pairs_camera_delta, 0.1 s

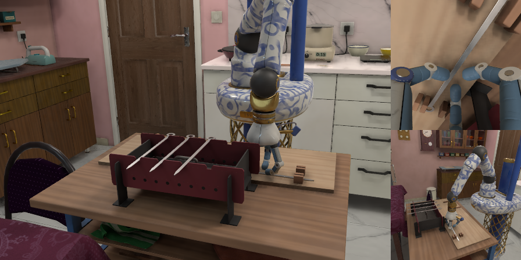R 187 117 1083, 4 95 32, -40 31 -86, 22, tips 0 -19 132, 16 10 133, -17 9 132. Base. Camera 482, -4 -95 -32

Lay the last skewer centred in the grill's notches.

position x=-1 y=+9 z=+3 rotation rx=-0.1 ry=+0.0 rz=+0.0 grip=-1 thumb thumb_x=+0 thumb_y=+0 thumb_z=+0 index index_x=+0 index_y=-1 index_z=+0 middle middle_x=+0 middle_y=+0 middle_z=+0
